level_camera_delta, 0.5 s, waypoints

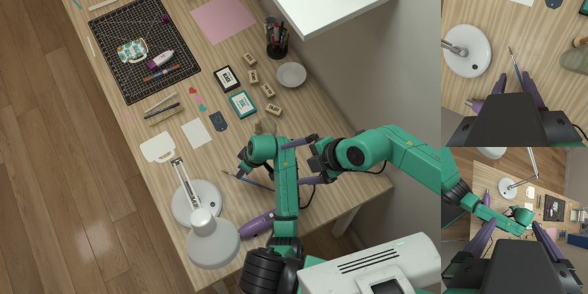R 79 995 401, -54 81 23, -38 -48 79, 80. L -56 1335 521, -26 96 9, 61 9 79, 36. Camera 1423, -9 91 41, 100 10 0

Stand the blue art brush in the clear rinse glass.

R530506520512499490500 L502510498502472483497
